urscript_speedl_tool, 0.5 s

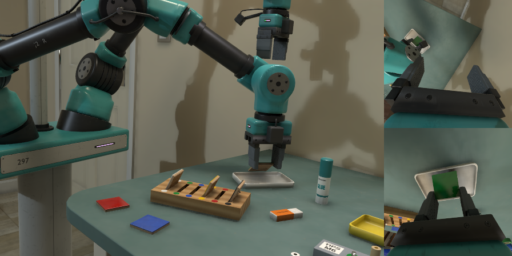R 187 227 833, 0 100 0, 98 0 21, 47. L 219 -28 1023, 0 100 0, 58 0 81, 94. Camera 280, 1 18 98, 100 -6 0

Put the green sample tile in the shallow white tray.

speedl(in_tool([-0.018, 0.001, 0.058, 0.00, 0.00, 0.00]), a=5) # right
rq_move(133) # right
speedl(in_tool([0.000, 0.000, 0.000, 0.00, 0.00, 0.00]), a=5) # left
rq_move(0) # left
